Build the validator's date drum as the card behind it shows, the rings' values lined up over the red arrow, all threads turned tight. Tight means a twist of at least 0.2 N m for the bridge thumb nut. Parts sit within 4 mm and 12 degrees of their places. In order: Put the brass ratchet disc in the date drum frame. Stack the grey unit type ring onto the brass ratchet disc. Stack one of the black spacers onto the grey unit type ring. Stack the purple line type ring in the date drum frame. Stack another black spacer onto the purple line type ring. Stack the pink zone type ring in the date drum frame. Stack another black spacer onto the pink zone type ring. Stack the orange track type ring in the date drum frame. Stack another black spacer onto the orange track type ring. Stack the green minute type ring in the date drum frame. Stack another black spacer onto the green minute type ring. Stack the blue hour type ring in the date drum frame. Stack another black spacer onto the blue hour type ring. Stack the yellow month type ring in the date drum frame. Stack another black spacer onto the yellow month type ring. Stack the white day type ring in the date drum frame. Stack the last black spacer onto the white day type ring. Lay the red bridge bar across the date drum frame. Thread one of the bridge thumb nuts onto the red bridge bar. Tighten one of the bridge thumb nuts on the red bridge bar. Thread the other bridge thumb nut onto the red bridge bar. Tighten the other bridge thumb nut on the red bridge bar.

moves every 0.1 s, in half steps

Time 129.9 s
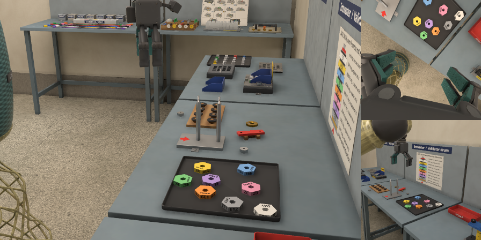C521 R479561504500600501515501401112e393505421

R500500502
B502500494
B508500480
R498498498 B515500462
R500500496 B520499449
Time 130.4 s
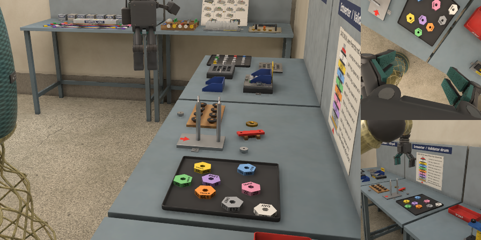C521 R478561491500600500507500400112e387505417

R500500496 B521499444
B520499449
B515499462
B508500480
R499500506
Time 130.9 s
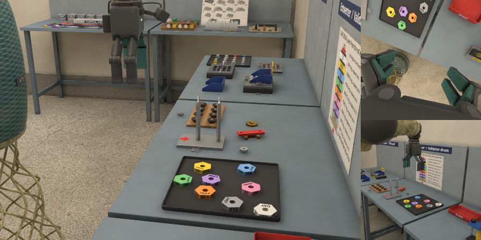C521 R472562469500600501493501400112e370506407

R499498506
R501498504
hold
hold
hold
hold
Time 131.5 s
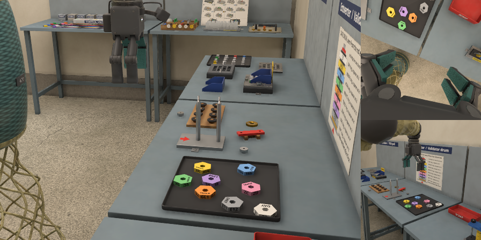C521 R472561469500600501493501400112e370505407

E503503
E518514
E536528
E544534
E534526
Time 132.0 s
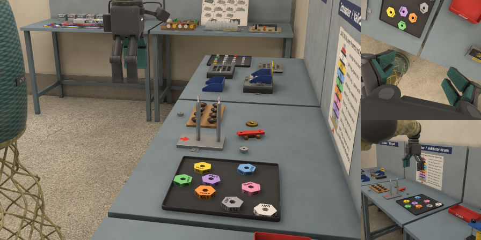C521 R472561470500600501493501400112e370505407

hold
hold
hold
hold
hold
hold
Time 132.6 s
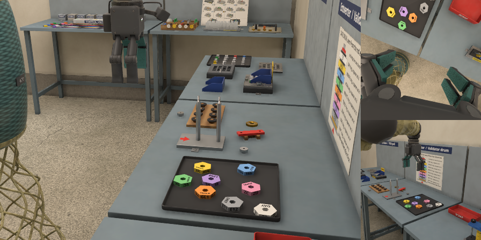C521 R472561470500600501493501400112e370505407

R504502510
R512508520500500496489
R531518545500502492500
R545528569498502490481
R558536585498502486500e565472541
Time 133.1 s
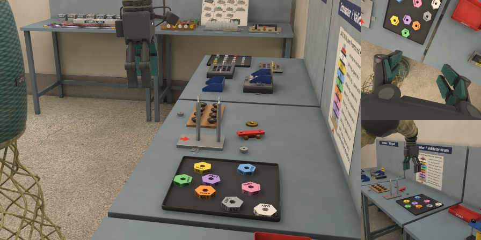C521 R480566480505600500492500400091e377501412

R564540595500502484489e571476545
R564542595500502484500e575476553
R564542595500502482490e575476559
R564542599500502482500e575478563
R564540599500502482494e577480566
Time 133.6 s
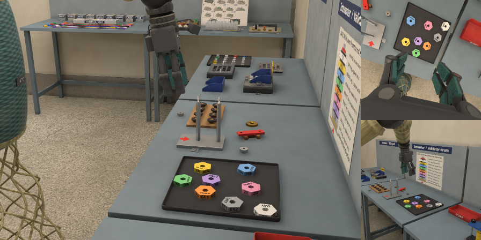C521 R497578506520598498490500401068e397494427

R564542597500502484500e579484570
R566542597500500484495e578486576
R566544597500502484500e576492581
R564542597500502484497e576498582
R564542595500502484500e574500587
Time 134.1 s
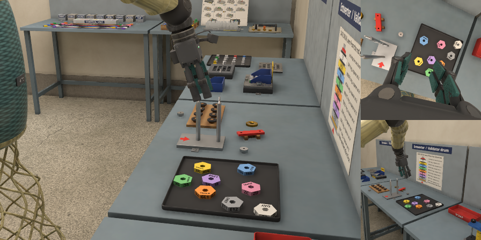C521 R515589531532595496488500401056e419491449

R564542595500502484500e572504591
R564542597498500484500e568510595
R566542597498500484500e566516599
R566544597500502484500e562520599
R564544595500502484500e560524601
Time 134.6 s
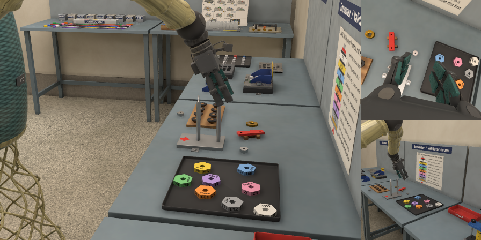C521 R531600554543590494486500401056e438494476

R562544595498502484500e556530603
R560546597498502486500e552536605
R558548599500502486500e548542605
R556550599500500486500e542546605
R552552599498500486500e538552607
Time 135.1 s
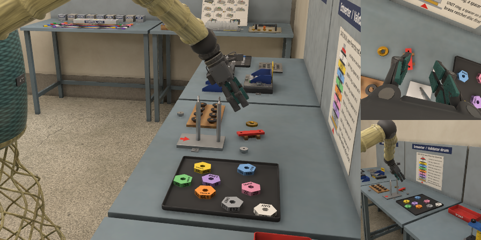C521 R549614582554584491484500401056e452505504

R550554599498502486500e534558607
R546556601498502486500e530562605
R542556599498502486500e524566608
R538556595500502486500e518570600
R532554587500500488500
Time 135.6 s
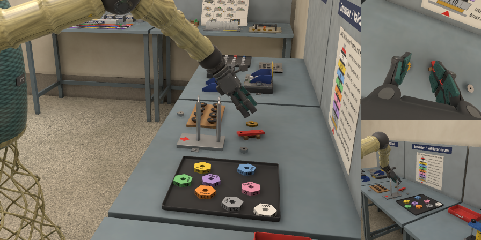C521 R560630609563577488482500402056e459523533

R525542570500500490500
R517530552
R511516530500500496500
R504508512
R502500502
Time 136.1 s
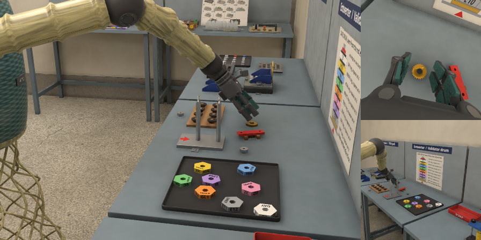C521 R564636618565575488482500402056e460533546

R500498500500500498500
hold
hold
R508506496
R514512492
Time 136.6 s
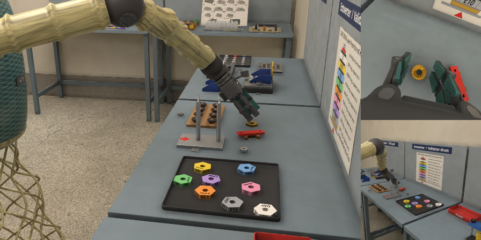C521 R564636618566574488482500402056e460533546

R512516492e506520494
R508518494
R506518496
R504514500
R500510502
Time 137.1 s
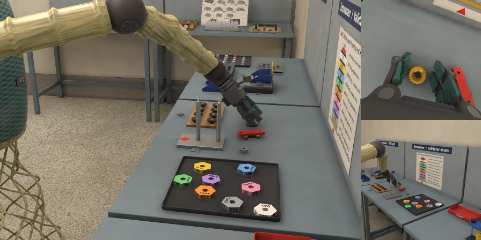C521 R567641616566574488482500402056e461538546

R498506500
hold
hold
R500500502500500500478
hold
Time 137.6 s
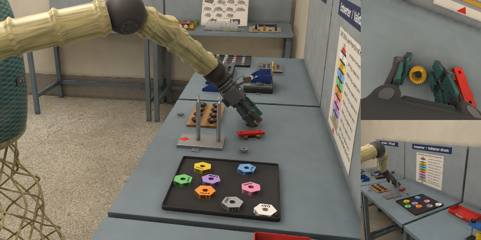C521 R567641617566574488482500402042e461538546

hold
hold
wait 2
R494494496500500500490
R486484490500498500500
R470460477500496500500
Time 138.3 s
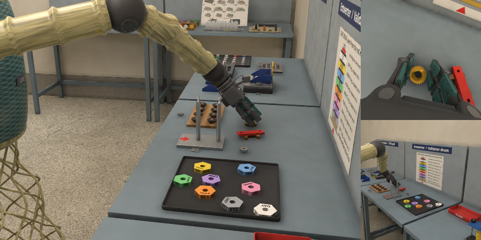C521 R566641616566574488482500402040e461536545

R451440463500496500500e489420446
R437424451500496502500e481402432
R431418447500494502500e473396431
R429416447498494502500e467400429
R429416445498494502500e461404427
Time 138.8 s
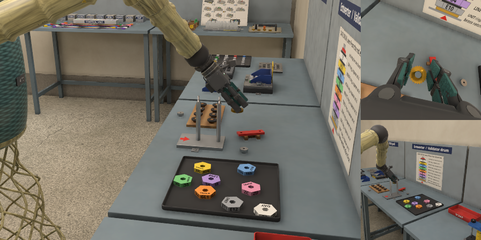C521 R549621604567574492488500401040e455510528

R429418443500494502500e457408427
R427420441500494502500e452414425
R425424439498496500500e449422425
R425432439498496500500
R425448439500496502500
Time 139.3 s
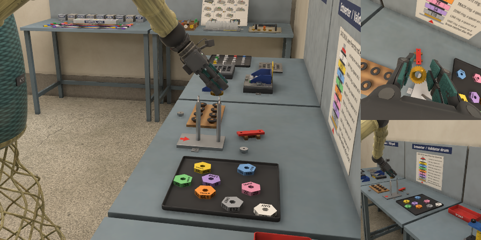C521 R529601588567574495493500400040e441487508

R427466441
R439484451
R455496467498500500500
R476500482
R488502492
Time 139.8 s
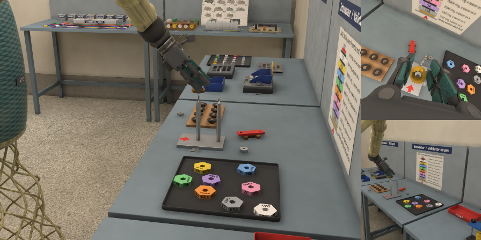C521 R515596577567574496495500400040e433479497

R496500496500500502500
R498500498
hold
hold
R500504500e506508494
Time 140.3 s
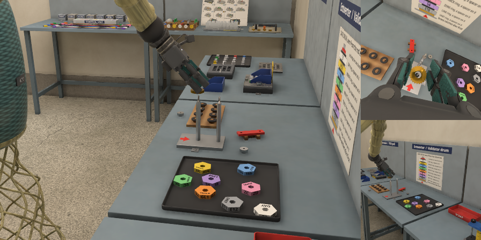C521 R514596577567574496495500400040e432479496

R502512500
R506522498
R506528498
R504528500
R500528500
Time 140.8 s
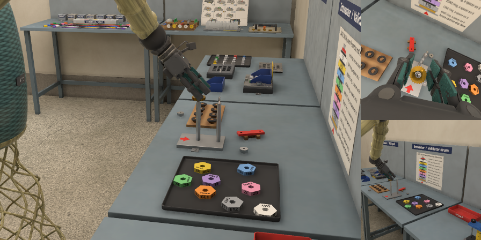C521 R515603576567574496495500400040e436483496

R500530498
R500534500
R500546502
R500560500
R500566500
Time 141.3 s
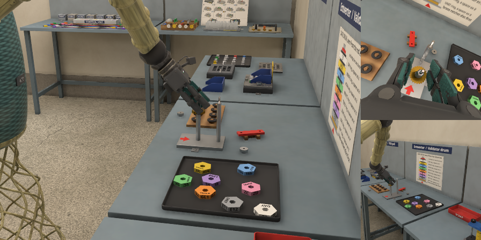C521 R515616576567574496495500400040e441489498

R500568502
R500568502e534552503
R500568500e532554501
R500566500e528550505
R500560502e524544508
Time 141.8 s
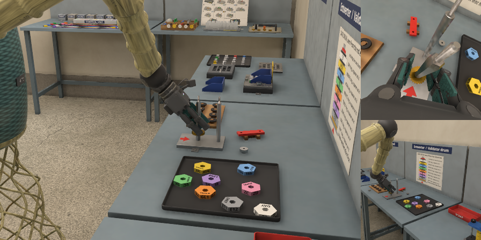C521 R515634576567574496495500400040e450503500

R500540502e516530506
R500520500500500500513e508516504
R500508500
hold
hold
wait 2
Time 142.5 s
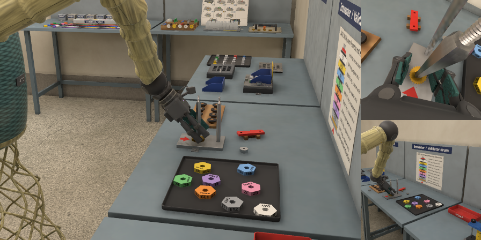C521 R515639576567574496495500400053e453508501

R490494500
R478490500
R452478503
R430468499500502500503
R429464475500508500503
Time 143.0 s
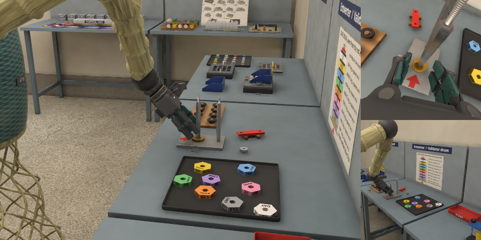C521 R506634576567574496494500400055e450503500

R445468445500516500503
R466474415500526500500
R486482394500532500500
R508488384500534500500
R522496380500534502500
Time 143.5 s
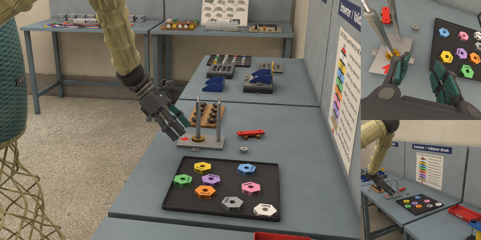C521 R498628553565574481472500404058e443496487

R536500381498532502500
R544504381498532500503
R548506385498532500500
R552508387500532500500e491518452
R554508389500532500500e493522454
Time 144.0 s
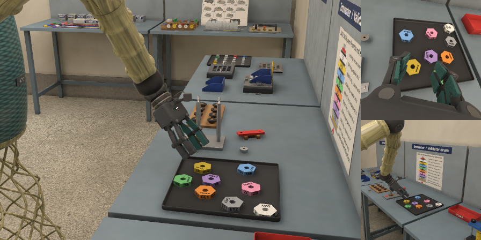C521 R509629522556575464445500416061e439498472

R556510389498530500500e495524460
R556508391498530498500e497524466
R552510393500530498500e499524470
R550510397500530500500e504526476
R548510405498528500500e506528480
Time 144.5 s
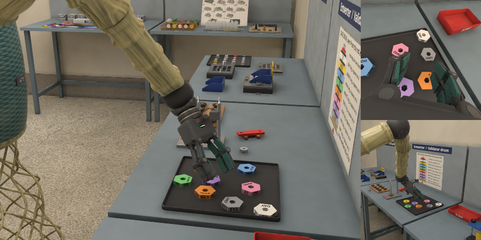C521 R524632492543575449424500435061e438505463

R538510423498522500500
R527508445500516498500
R515502470500510498500
R506500488
R502500498
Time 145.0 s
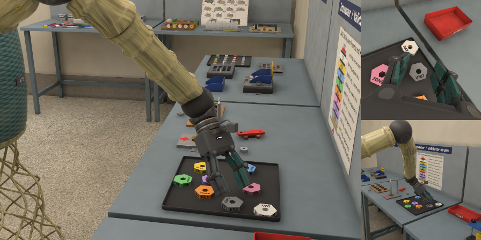C521 R531634479536575444416500446061e439509460

hold
hold
R502506496
R504512490
R504518490
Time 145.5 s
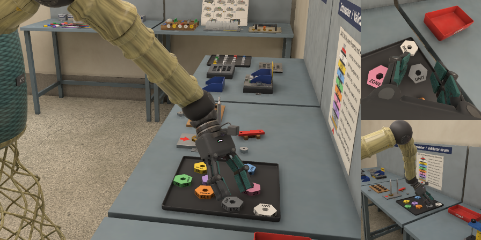C521 R531636477536574444416500446061e440510460

R502520492500502500500
R502518496
R500516500
R498512500
R500506500
